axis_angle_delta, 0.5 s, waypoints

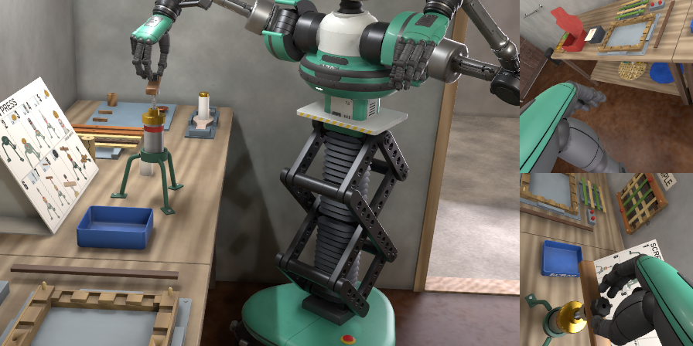R 602 -184 1132, 0 -1 -100, 99 14 0, 32, tips 14 23 124, 23 70 126, 6 70 125, -10 41 64, -22 39 57. L 417 397 1198, 0 0 -100, -100 0 0, 96, tips 15 12 123, 21 -106 124, 4 -106 125, -13 -107 122, -28 -104 102. Base. Camera 1637 1009 1472, -73 -59 -35, -65 76 5

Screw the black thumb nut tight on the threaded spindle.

right position: 0.0 -0.2 0.0; rotation: 0.00 0.01 1.00 58.5; gripper: 3.3; thumb: 0.0 -0.2 0.0; index: 0.1 0.0 0.0; middle: 0.0 0.0 0.0; ring: 0.0 0.0 0.2; little: 0.1 0.0 0.2
left position: 0.0 0.0 0.0; rotation: 0.65 0.71 0.26 0.2
base: -0.1 0.0 0.0
